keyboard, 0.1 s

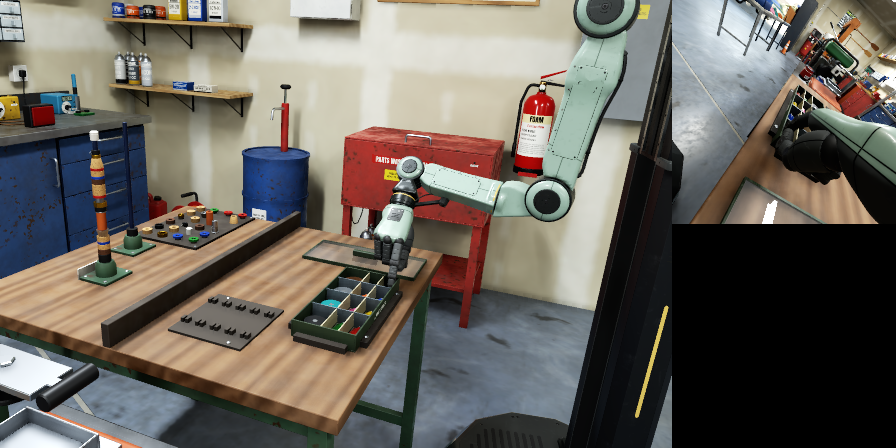R 174 531 1243, -2 100 -4, -42 -4 -91, 0, tips 42 93 113, 37 132 145, 7 48 77, -14 45 71. Base. Camera 562, 2 32 95, 100 -5 0

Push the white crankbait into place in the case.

> f3
